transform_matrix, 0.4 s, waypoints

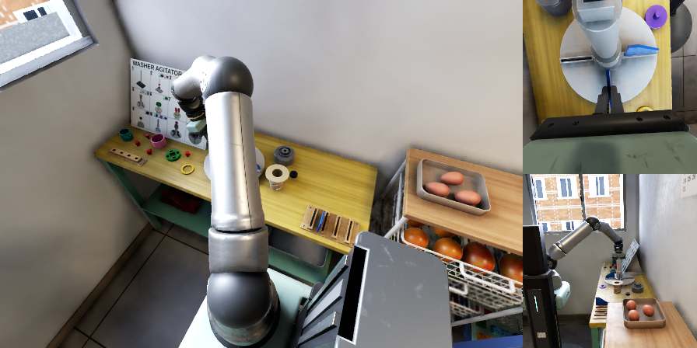R 386 -446 95, -35 1 -94, 1 100 0, 4. Camera -37 80 711, 25 -58 -77, -92 -40 0
matrix: -0.938 0.008 -0.346 0.386 0.006 1.000 0.005 -0.446 0.346 0.003 -0.938 0.095; gripper: 0.004

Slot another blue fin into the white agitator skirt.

matrix: -0.938 0.009 -0.346 0.386 0.008 1.000 0.005 -0.445 0.346 0.002 -0.938 0.087; gripper: 0.000
